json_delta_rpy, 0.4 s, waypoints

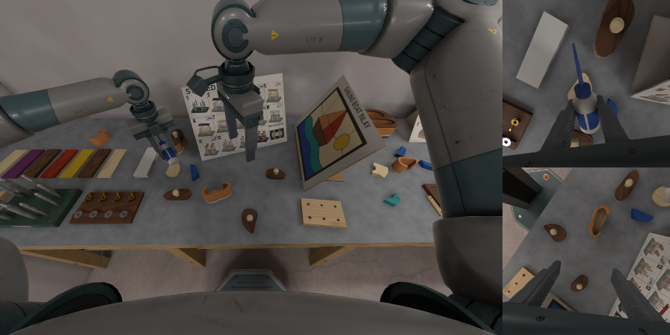R 474 30 246, 1 0 -100, 86 51 1, 92. L 581 326 98, -1 0 -100, 61 -79 0, 37. Base. Head 0 52. Camera 132 2 580, 62 0 -79, 0 -100 0

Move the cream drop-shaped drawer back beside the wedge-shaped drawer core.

{"right": {"position": {"x": 42.6, "y": -90.4, "z": 94.0}, "rotation": {"roll": -0.3, "pitch": 0.5, "yaw": 6.1}}, "left": {"position": {"x": 0.0, "y": -0.3, "z": 0.3}, "grip": 0.21}, "base": {"forward": 0.0, "left": -0.1, "turn_left": 0.0}}
